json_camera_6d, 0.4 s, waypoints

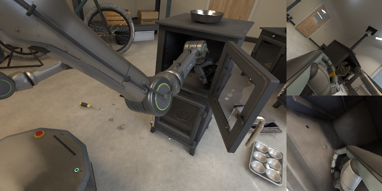R 318 -71 811, 37 81 46, 40 -58 71, 0, tips 9 43 128, 32 65 129, 8 52 85, -12 48 76, -25 47 68. L -159 -192 800, 81 37 -46, -58 60 -55, 4, tips 20 -39 129, 22 -68 131, 8 -53 74, -12 -52 66, -26 -50 60. Camera 921, 3 -81 -59
{"right": {"position": [0.318, -0.071, 0.811], "rotation": [-0.839, 0.078, 0.539, 0.399, -0.585, 0.706], "gripper": 0.000, "thumb": [0.009, 0.043, 0.128], "index": [0.032, 0.065, 0.129], "middle": [0.008, 0.052, 0.085], "ring": [-0.012, 0.048, 0.076], "little": [-0.025, 0.047, 0.068]}, "left": {"position": [-0.159, -0.192, 0.800], "rotation": [-0.072, -0.710, -0.700, -0.584, 0.599, -0.548], "gripper": 0.004, "thumb": [0.020, -0.039, 0.129], "index": [0.022, -0.068, 0.131], "middle": [0.008, -0.053, 0.074], "ring": [-0.012, -0.052, 0.066], "little": [-0.026, -0.050, 0.060]}}

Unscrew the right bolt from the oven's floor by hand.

{"right": {"position": [0.319, -0.070, 0.811], "rotation": [-0.839, 0.074, 0.538, 0.400, -0.587, 0.704], "gripper": 0.007, "thumb": [0.022, 0.037, 0.128], "index": [0.021, 0.072, 0.130], "middle": [0.008, 0.052, 0.085], "ring": [-0.012, 0.048, 0.076], "little": [-0.024, 0.047, 0.068]}, "left": {"position": [-0.158, -0.193, 0.799], "rotation": [-0.065, -0.715, -0.696, -0.585, 0.592, -0.554], "gripper": 0.000, "thumb": [0.024, -0.063, 0.116], "index": [0.028, -0.044, 0.112], "middle": [0.008, -0.053, 0.075], "ring": [-0.012, -0.051, 0.067], "little": [-0.025, -0.049, 0.061]}}
